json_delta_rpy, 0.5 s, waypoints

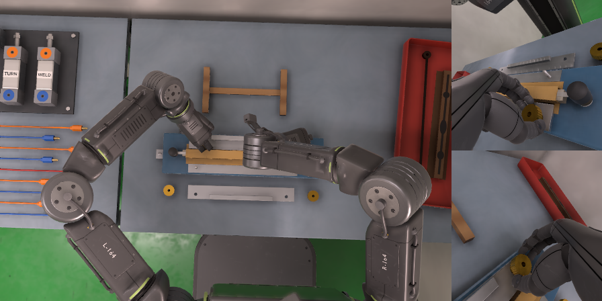R 456 -41 69, 0 0 -100, 34 -94 0, 26, tips 10 20 104, 20 58 105, 5 59 105, -8 36 47, -18 35 42. L 455 189 68, -1 -1 -100, 71 71 -1, 25, tips 18 -22 104, 19 -59 105, 5 -59 104, -8 -35 47, -19 -34 43. Base. Camera 300 108 1240, 11 1 -99, 3 -100 0

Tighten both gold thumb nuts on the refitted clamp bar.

{"right": {"position": {"x": 0.0, "y": -0.3, "z": -0.6}, "rotation": {"roll": 0.0, "pitch": 0.2, "yaw": 0.0}, "grip": 0.44, "thumb": {"thumb_x": 1.4, "thumb_y": -4.6, "thumb_z": 0.0}, "index": {"index_x": 0.1, "index_y": 5.5, "index_z": 0.0}, "middle": {"middle_x": 0.3, "middle_y": 4.8, "middle_z": 0.0}, "ring": {"ring_x": 0.0, "ring_y": -2.5, "ring_z": 4.1}, "little": {"little_x": 0.9, "little_y": -2.9, "little_z": 5.6}}, "left": {"position": {"x": 0.0, "y": -0.3, "z": 0.0}, "rotation": {"roll": 0.5, "pitch": -0.3, "yaw": -0.2}, "grip": 0.41, "thumb": {"thumb_x": -3.9, "thumb_y": 5.5, "thumb_z": 0.5}, "index": {"index_x": 1.0, "index_y": -2.9, "index_z": 0.5}, "middle": {"middle_x": 0.0, "middle_y": -2.6, "middle_z": 0.0}, "ring": {"ring_x": 0.0, "ring_y": 1.5, "ring_z": 3.6}, "little": {"little_x": 1.0, "little_y": 1.0, "little_z": 3.0}}, "base": {"forward": 0.1, "left": -0.2, "turn_left": 0.0}}
